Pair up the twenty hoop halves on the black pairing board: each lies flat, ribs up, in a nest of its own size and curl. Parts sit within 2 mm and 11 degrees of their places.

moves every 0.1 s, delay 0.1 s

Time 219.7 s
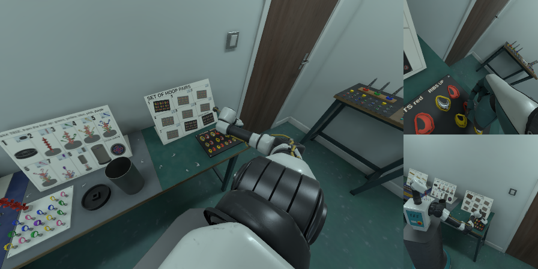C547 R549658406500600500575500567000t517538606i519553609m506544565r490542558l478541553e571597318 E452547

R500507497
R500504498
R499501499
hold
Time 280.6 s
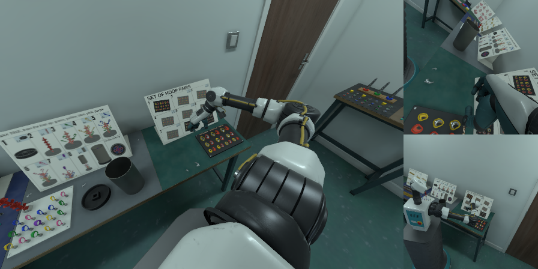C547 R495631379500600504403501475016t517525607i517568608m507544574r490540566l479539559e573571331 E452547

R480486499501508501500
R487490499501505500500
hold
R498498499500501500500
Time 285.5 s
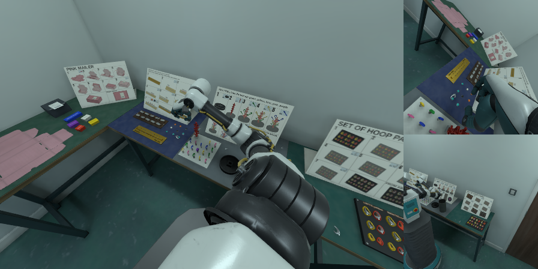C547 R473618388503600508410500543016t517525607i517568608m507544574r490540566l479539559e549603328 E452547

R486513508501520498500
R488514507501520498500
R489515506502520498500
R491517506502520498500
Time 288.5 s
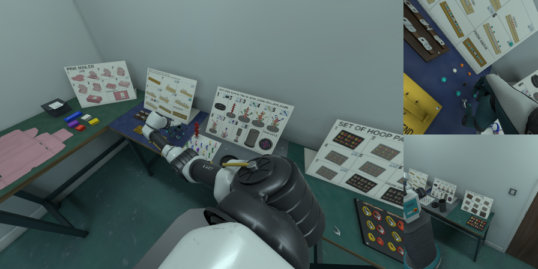C547 R459660399519598491540500592016t517525607i517568608m507544574r490540566l479539559e486608314 E452547

R505512497
R503509498
R502507498
R501504498
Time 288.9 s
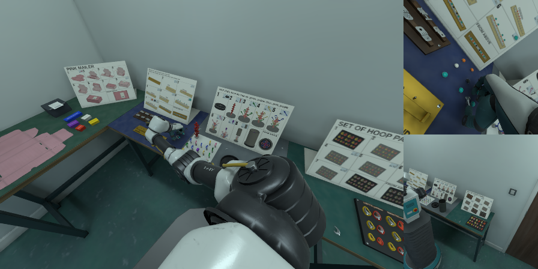C547 R461665398519598492540500591016t517525607i517568608m507544574r490540566l479539559e488610313 E452547

R500502499
hold
hold
hold
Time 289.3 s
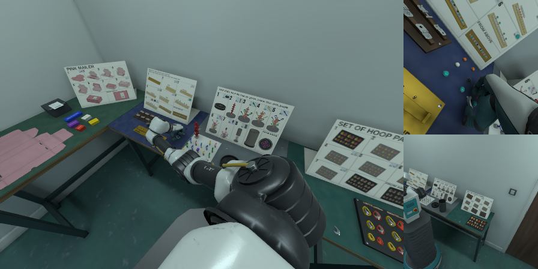C547 R461666398519598492540500591016t517525607i517568607m507544574r490540566l479539559e487610313 E452547

Rt501505500i501496501
hold
Ri501495500
Ri500495500
Rt499497500i500495500
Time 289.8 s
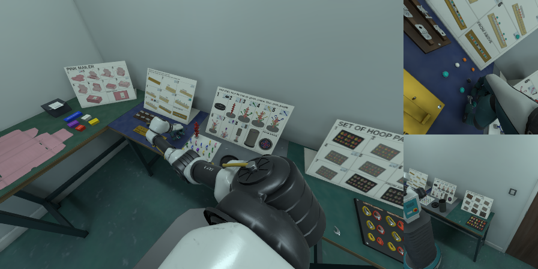C547 R461666399519598492541499591010t518529607i518565608m507544574r490540566l479539559e487610313 E452547

Ri500495500
Rt500500499i500498499r500500499
Rt500503499i500499499m500500498r500501498l500500498
Rm500500497r500500497
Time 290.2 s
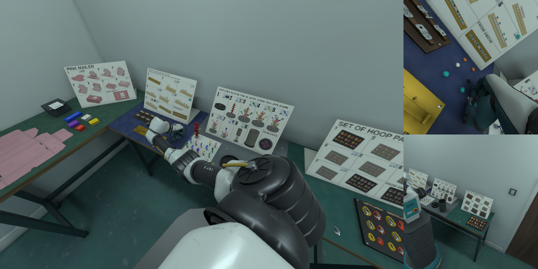C547 R461666398519598492540500591010t517528607i518561607m507544574r490540566l479539559e487610313 E452547

Ri500499500m500500497r500500497
Rm500500497r500500497l500501498
Ri500498500r500501498
hold
hold
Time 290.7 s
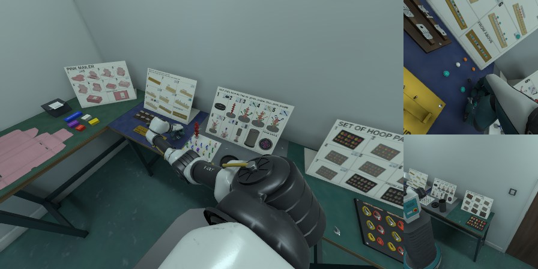C547 R461666398519598492540500591008t517530606i518561607m507544570r490541562l478540556e487610313 E452547

R501498498
R500497498
R499497497
R497497496500499500500
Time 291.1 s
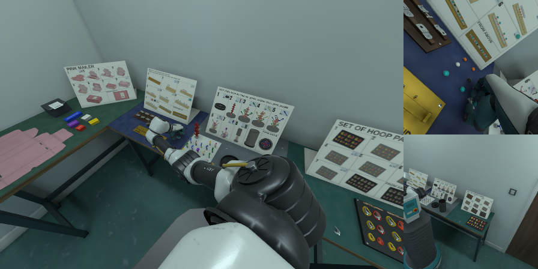C547 R461666398519598492540500591007t517530606i518561607m507544569r490541562l478540556e488610313 E452547

R495497493t500502499i500498499
R494498491500498500500
R493498488500497500500i500499500
R492499486500495500500
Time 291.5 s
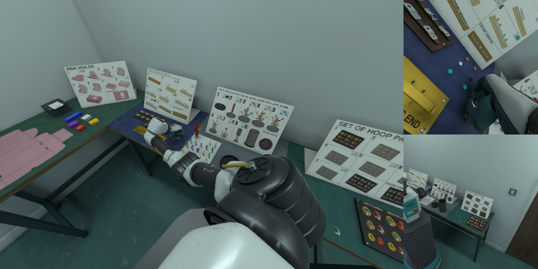C547 R459666396519598492538500592005t517532605i518559606m507544569r490541562l478540556e487611311 E452547

R492499483500494500500
R492498481500494500500t500501500i500499500
R493498481500494500500
R494498482500494500500
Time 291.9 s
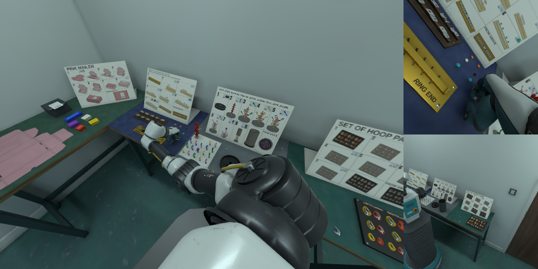C547 R456666389520598493531500595004t517532605i518559607m507544569r490541562l478540556e488615306 E452547

R496498485500495500500i500499500
R497498488500496500500t500504501i500496501m500500505r500499504l501499504
R498499491
R499499494i500496501
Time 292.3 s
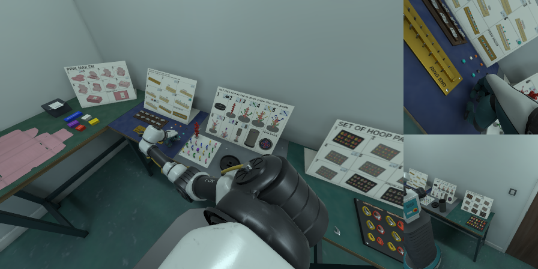C547 R454666384520598495525500597001t517534606i518557608m507543572r490540564l479539558e489619301 E452547

Rt500503500i500495500l500500501
hold
R500498499t500503500i500497499
R500498500t500504500
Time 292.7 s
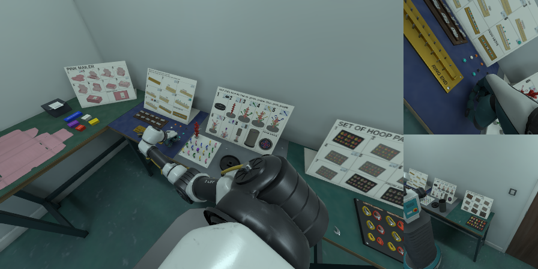C547 R454666383520598495525500597000t517538606i519552608m507543574r490540566l479539560e490619300 E452547

hold
R500498498500499500500t500502500
R500498496t501501499i501497499m499500499r500500499l500500499
Rm500500497r500501498l500500498
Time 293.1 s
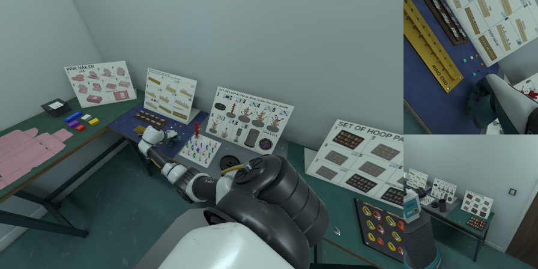C547 R454666383520598495524500597000t517540607i519552608m507544574r490540566l479539560e490619300 E452547

Rr500500497l501500497
Rm500500497r500500497
Rt500502499m500500498r500501498l500501498
Rm500500498l500501499
Rt500501499i500500499m500500499
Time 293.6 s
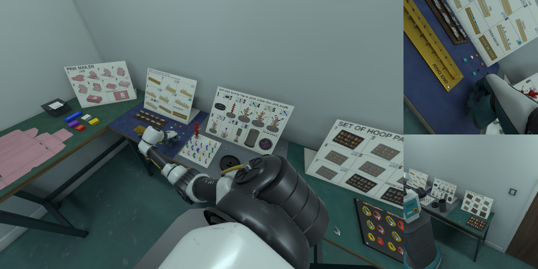C547 R454666383520598495524500597000t518539607i520551608m506544570r490541562l479540556e490620299 E452547

Rt500495501i499507500m500500502r500500502l500500501
Rt500490500i499515500m500500504l500500502
Rt500487500i498516500m500500504
Ri498511500r500500502l500500502
hold
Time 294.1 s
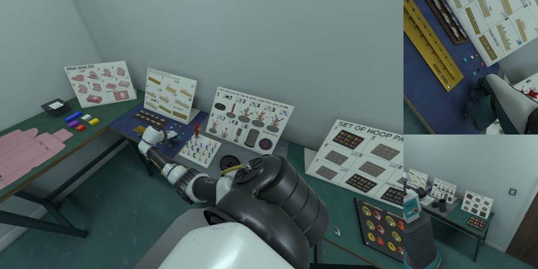C547 R454666383520598495524500597007t518531607i519564608m506543573r490541564l478540558e490620299 E452547

hold
Rr500499501l501499501
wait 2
R500495498t500505500i501495500
R500492498
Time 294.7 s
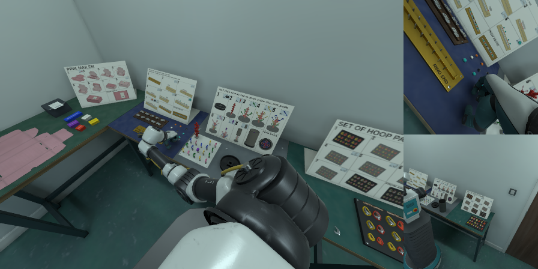C547 R454666383520598495524500597015t518526606i517568608m506544574r490540566l479539560e490620299 E452547

R499489499i501495500
R500486499i500496500
R502483501501503502500t500501500
R506483504502507504500t500498500i500499500
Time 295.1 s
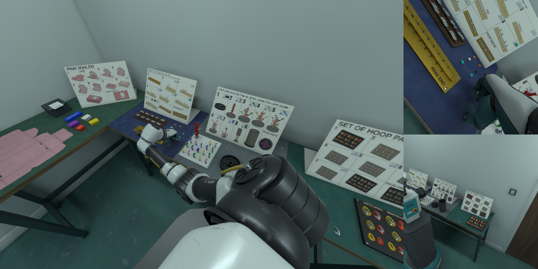C547 R454662383520598495524500597007t518531606i518563608m506544574r490540566l479539560e489619299 E452547

R512485510502510506500t500500499i500498499m500500499r500500499l500500499
R517487516503513507500t500502500i500499500m500500501r500501500l500501500
R520489520503514508500t500502499i500498499m499500500r500500499l500500499
R520491520504514508500m500500498r500500498l500500498
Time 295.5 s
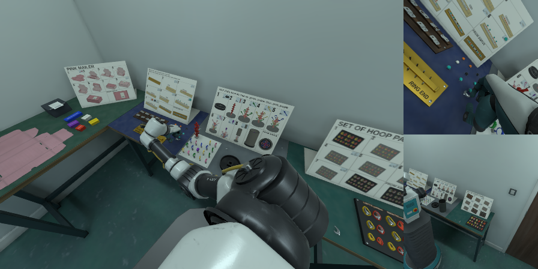C547 R459657388511599496538500592005t518532606i518561608m507543574r490540566l479539559e492619303 E452547

R515497515504512507500t500501500i500501500m500500501r500500501l500500501
R510504509503510505500m500500501r500500501l500500501
R505506503502506503500
R502504500501503502500
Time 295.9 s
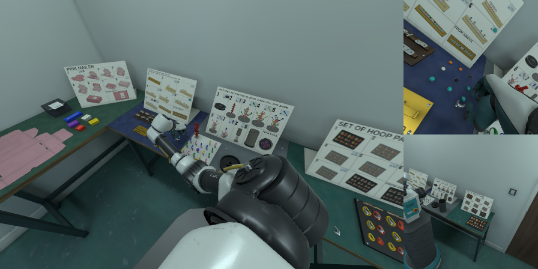C547 R463657394502600499552500586004t518533606i518561607m506543574r490540566l479539559e496618307 E452547

hold
hold
hold
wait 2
R499499499500494499500t500493501i499506500
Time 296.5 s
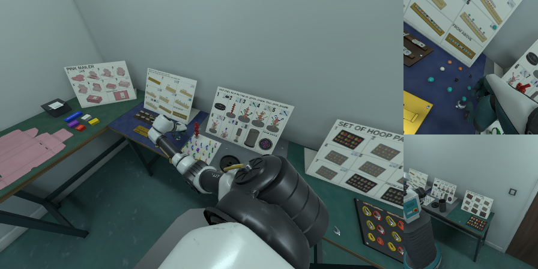C547 R464658394500600500554500584004t518533606i518561608m506543574r490540566l479539560e497619307 E452547

R498499498500487498500
R498499498500483497500
R497499498500483498500t500498500
R497500499500483498500
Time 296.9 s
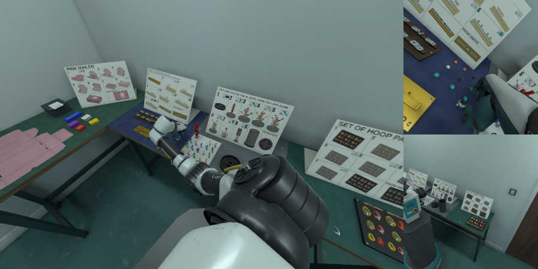C547 R463658394503600500538499592013t518527607i517567608m506543574r490540566l479539560e499620306 E452547

R498500499500483498500
R498499498500483497500
R498499498500483497500
R497499498500483498500
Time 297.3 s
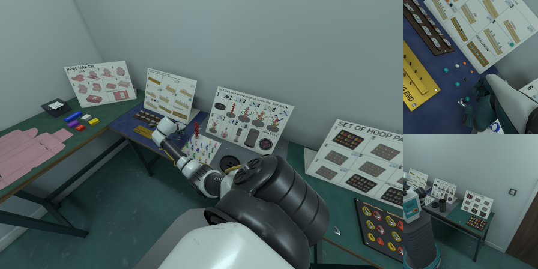C547 R463659394506600500518499598014t518526607i517567608m506543574r490540566l479539560e502622305 E452547

R498500498499484498500
R498500498499484498500
R498500498500484498500
R498504498500489499500
